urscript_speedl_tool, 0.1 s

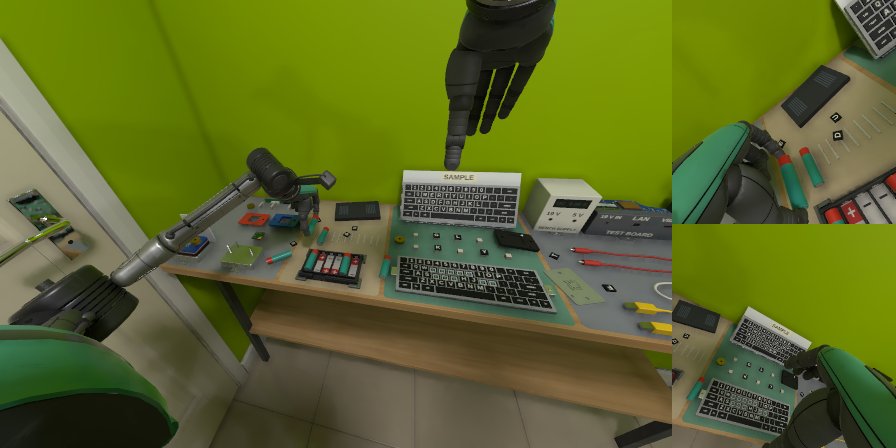R 140 110 296, 0 100 0, 45 0 89, 96, tips 15 -12 123, 21 106 124, 4 106 125, -13 107 122, -28 104 102. L -96 365 496, 0 100 1, -24 1 -97, 39, tips 15 -9 125, 15 -84 125, 6 -43 67, -9 -40 59, -21 -40 54. Base. Camera 448, -5 60 80, 100 9 0

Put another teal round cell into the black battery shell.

speedl(in_tool([0.000, 0.000, 0.000, 0.00, 0.00, 0.00]), a=5) # right
rq_move(0) # right
set_thumb([0.000, 0.000, 0.000]) # right
set_index([0.000, 0.000, 0.000]) # right
set_middle([0.000, 0.000, 0.000]) # right
set_ring([0.000, 0.000, 0.000]) # right
set_little([0.000, 0.000, 0.000]) # right
speedl(in_tool([0.094, 0.180, 0.041, 0.00, 0.00, 0.00]), a=5) # left
rq_move(189) # left
set_thumb([0.000, 0.000, 0.000]) # left
set_index([0.000, 0.000, 0.000]) # left
set_middle([0.000, 0.000, 0.000]) # left
set_ring([0.000, 0.000, 0.000]) # left
set_little([0.000, 0.000, 0.000]) # left
set_base([0.000, 0.000, 0.00])
